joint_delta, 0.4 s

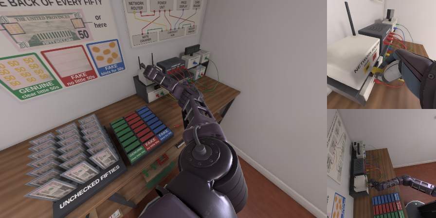R joints 56 58 -42 65 21 -76 116, 576 -574 215, 57 -15 -81, -24 -97 1, 4, tips 14 27 104, 13 50 105, 6 37 53, -8 36 47, -18 35 42. Torso joints 699. Base. Head -52 45. Camera 102 -68 622, 43 -56 -71, -79 -62 0

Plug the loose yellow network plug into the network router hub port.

R518481498465491507491497t501513496i502486495m500500500r500500500l501499501 B500500500 E501500
